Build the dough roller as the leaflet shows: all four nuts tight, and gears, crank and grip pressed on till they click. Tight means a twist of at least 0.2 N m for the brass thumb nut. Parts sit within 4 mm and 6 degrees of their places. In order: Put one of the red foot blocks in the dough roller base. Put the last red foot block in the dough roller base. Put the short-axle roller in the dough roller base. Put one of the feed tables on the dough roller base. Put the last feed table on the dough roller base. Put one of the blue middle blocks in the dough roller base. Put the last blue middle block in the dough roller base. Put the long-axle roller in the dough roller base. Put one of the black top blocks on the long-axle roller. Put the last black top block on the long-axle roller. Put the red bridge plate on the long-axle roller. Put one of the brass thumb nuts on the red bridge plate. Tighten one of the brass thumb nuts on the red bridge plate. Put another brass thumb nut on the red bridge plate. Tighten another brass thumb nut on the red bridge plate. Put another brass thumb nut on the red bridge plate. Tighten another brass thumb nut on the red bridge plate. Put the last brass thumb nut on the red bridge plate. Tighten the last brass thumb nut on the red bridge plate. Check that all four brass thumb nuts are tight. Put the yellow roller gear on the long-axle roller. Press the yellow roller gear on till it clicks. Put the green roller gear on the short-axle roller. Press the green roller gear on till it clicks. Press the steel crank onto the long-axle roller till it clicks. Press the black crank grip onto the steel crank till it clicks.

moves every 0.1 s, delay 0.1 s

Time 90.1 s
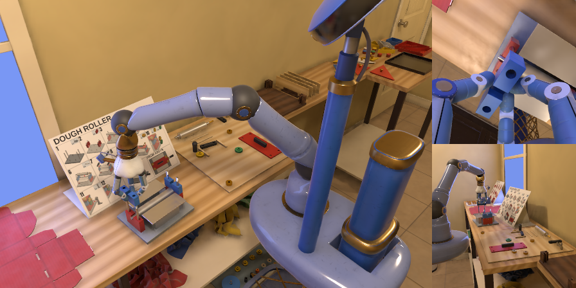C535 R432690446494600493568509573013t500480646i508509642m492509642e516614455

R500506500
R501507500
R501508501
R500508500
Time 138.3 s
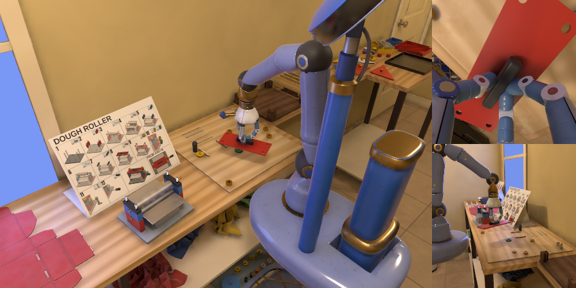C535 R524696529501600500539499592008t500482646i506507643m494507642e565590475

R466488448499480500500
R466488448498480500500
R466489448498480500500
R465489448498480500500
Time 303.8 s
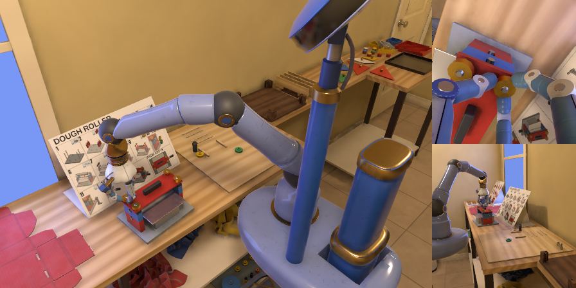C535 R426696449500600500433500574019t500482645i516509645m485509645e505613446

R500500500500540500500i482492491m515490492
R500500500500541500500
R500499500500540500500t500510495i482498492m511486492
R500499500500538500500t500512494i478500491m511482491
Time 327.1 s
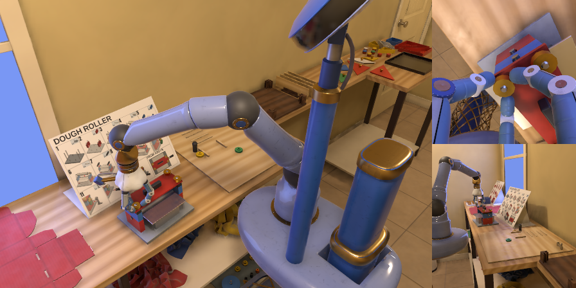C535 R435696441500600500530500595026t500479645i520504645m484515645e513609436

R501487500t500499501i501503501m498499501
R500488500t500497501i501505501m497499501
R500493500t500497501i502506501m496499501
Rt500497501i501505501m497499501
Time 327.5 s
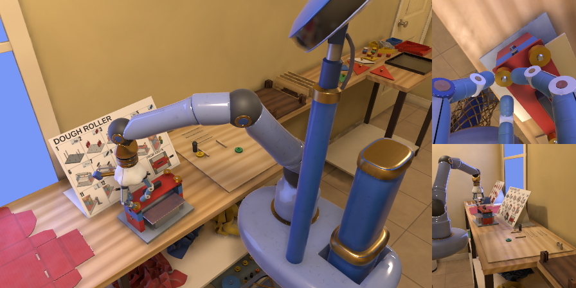C535 R435690441500600500530500595028t500478646i520507645m482514645e514607437

R500500500
Rm498499501
R501500502500499500500
R505500510500495500500
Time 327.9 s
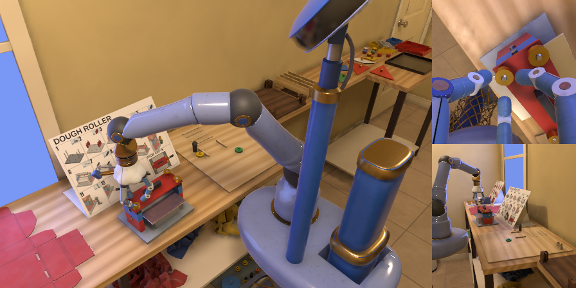C535 R435690441500600500530500595033t500476647i521512646m479513647e514607437

R510500520500489500500
R517500534500482500500i501501501
R523500544500476500500
R525499550500473500500i500501500
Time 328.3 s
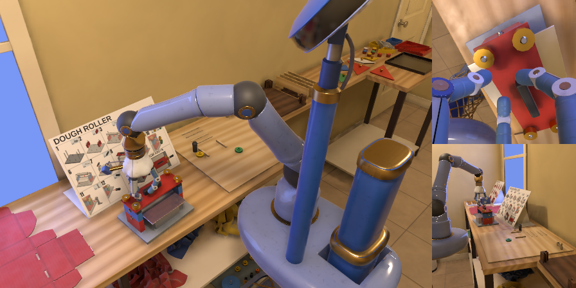C535 R441690452500600500510500600034t500475647i522512647m478512647e517604441

R526500552501472500500
R526500551501473500500
R523500545500475499500
R517500533500481499500
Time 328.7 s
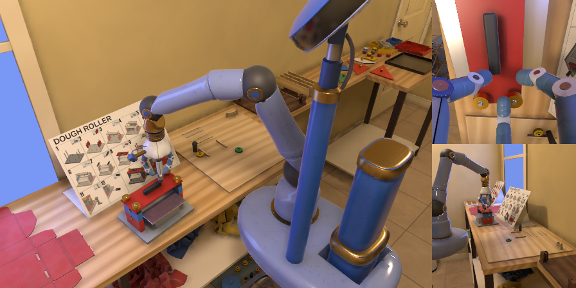C535 R451690473499600500470500595034t500475647i521513646m478512647e525599452

R511500522501488500500
R506500511501494500500
hold
hold
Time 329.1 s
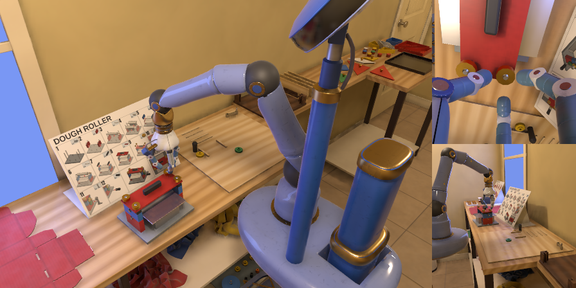C535 R455690482499600500455500589034t500475647i521513646m478512647e527597456

hold
R499504499
R498509499
R498511499
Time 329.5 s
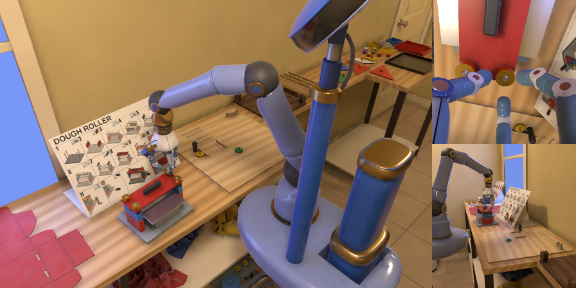C535 R455691481500600500455500589034t500475647i521513646m478512647e527598456

R500511499
R500508500
R500505500t500503500i498499500m503499500
R500503500t500509500i493496500m508496500
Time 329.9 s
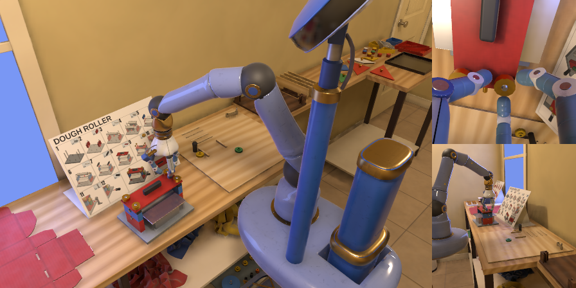C535 R455696481500600500455500589033t500476647i521513646m478512647e525599456

Rt500502500i498499500m503498499
Rt500508497i490494496m511494495
Rt500514493i482489490m519489489
Rt500519490i476486485m524486485
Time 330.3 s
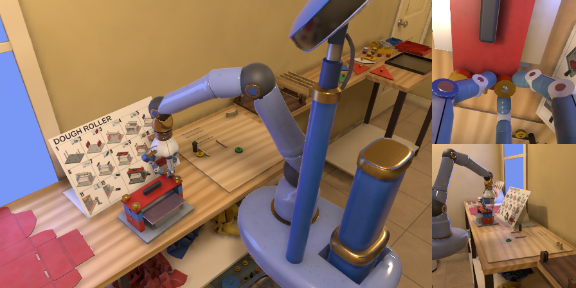C535 R455696481500600500455500589021t500482646i516509646m484509646e524599456

R500499500500504500500t500518491i477487486e499501496
R500499500500522500500m522488486e498502493
R500499500500542500500i477489486
R500499500500552500500m521486486
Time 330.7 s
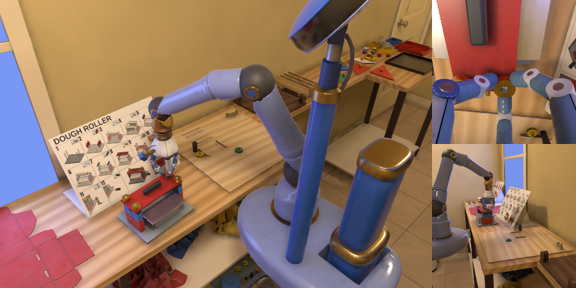C535 R455696481500600500475500597018t500483645i517506645m486510645e524599454

R500499500500551500500t500516492i475494487m519483487
R500499500500532500500i474497487m518480486
Ri473499487m516478486
R500499501i472501487m515476486
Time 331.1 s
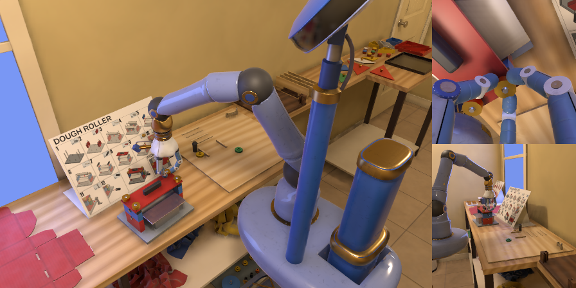C535 R454696481500600500532500595018t500484645i518502645m489514645e523600451

hold
R500499500500502500500i472502487m515475486
R500499500500513500500
R500499500500523500500i472503486m515475485
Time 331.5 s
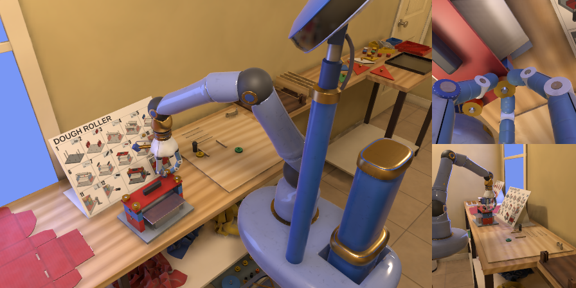C535 R454696481500600500535500594018t500484645i517503645m488513646e522600451

R501500500500518500500
Rt501517491i471505486m514472484
Rt501518491i474501487m513471485
R500500499t501518491i478494488m512471485
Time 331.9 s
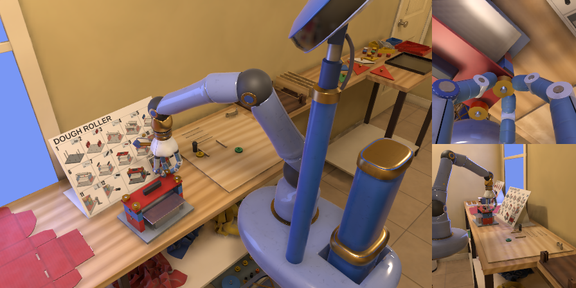C535 R454696481500600500552500585019t500482646i513512645m489513645e522600450

Rt501514493i484494491m512478488
Rt500505498i494498498m504494497
Rt500499500i500501500m500501500
Rt500499500i500501500m499501500
Rt500498500i501502500m498500500
Rt500498500m497499500
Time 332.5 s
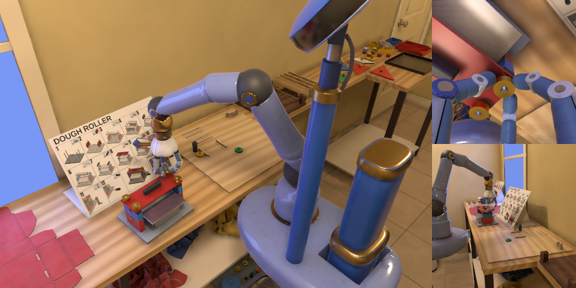C535 R454696481500600500553500585023t500480646i515512646m488516646e522600450

Rt500496500i502502499m496500500
Rt500496500i502502499m496500500
Rt500496500
Rt500497500
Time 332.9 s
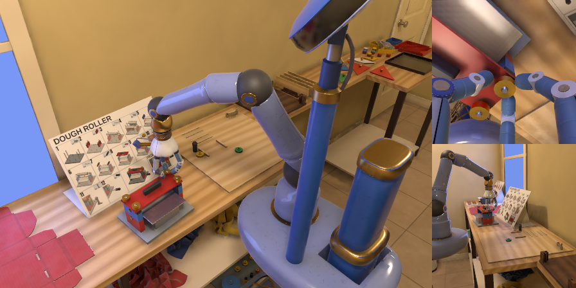C535 R454696481500600500553500585029t500477646i517514645m484516646e522600450

Rm500501500
R500498500
R500495500
R500491500t500501501i501499501m498499501
R500488500i503498501m496497501
